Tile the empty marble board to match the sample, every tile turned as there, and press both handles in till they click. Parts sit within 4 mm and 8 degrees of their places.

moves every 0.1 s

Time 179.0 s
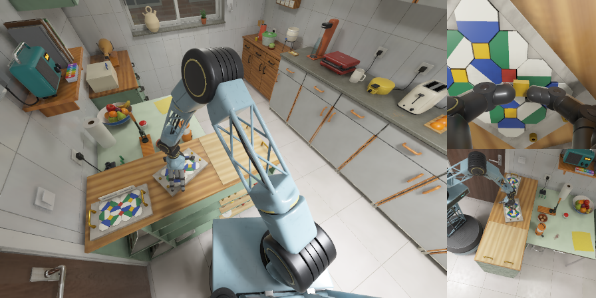C551 R436716372500600500503500400013t500480658i530618663m500517661r470613666e496550345

R478507483500497500500
R487506489
R495503495
hold
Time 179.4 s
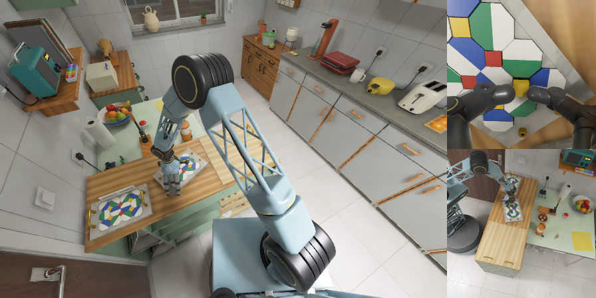C551 R431718368500600500505500400013t500480658i530618663m500517661r470613666e490553343

hold
R500500500
hold
R500501500500499500500r500501499
Ri500501499r500502499
R501502500
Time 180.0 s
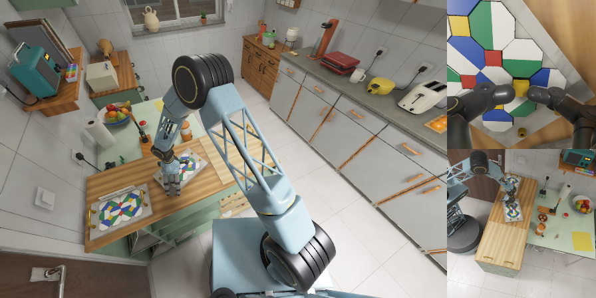C551 R431719368500600500506500400013t500480658i530618663m500517661r470614665e490553344

R500503500t500501499m500497498r500502499
R500503500i500499500r500501499
R500503500r500501499
R501503499i500499501m500497499
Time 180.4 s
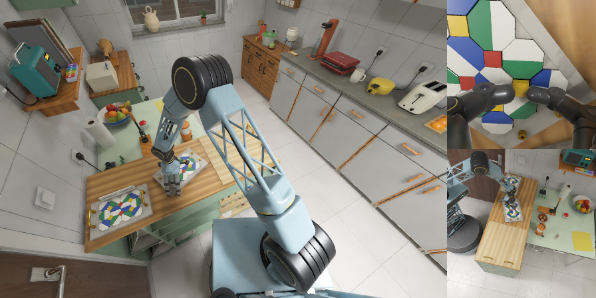C551 R431720368500600500506500400013t500480658i530617663m500516660r470616664e490554344

R501504499m500498499
Rt500501500m500499500
Rt500499500m500501500r500499501
hold
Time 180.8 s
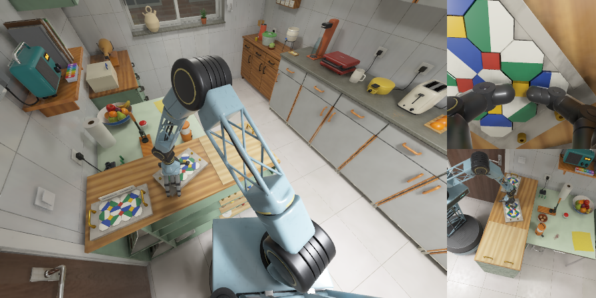C551 R431721368500600500506500400013t500480658i530618663m500516660r470616664e489554344

Rt500498500m500502500
Rt500498500i500503497m500503500r500503497
Ri500505496m500503500r500506495
Ri500506495r500508494
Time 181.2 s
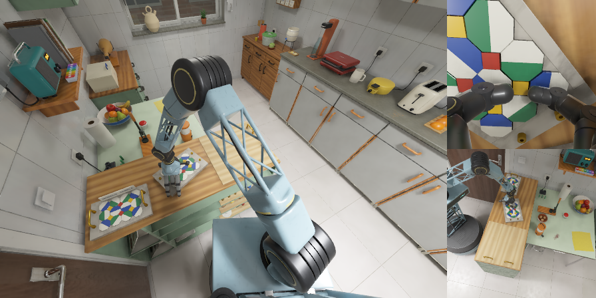C551 R431721368500600500506500400018t500478658i530619662m500519660r470617663e489554344

Ri500505496r500506495
Rr500504497
Ri500501499
Ri500501499
hold
R500499500
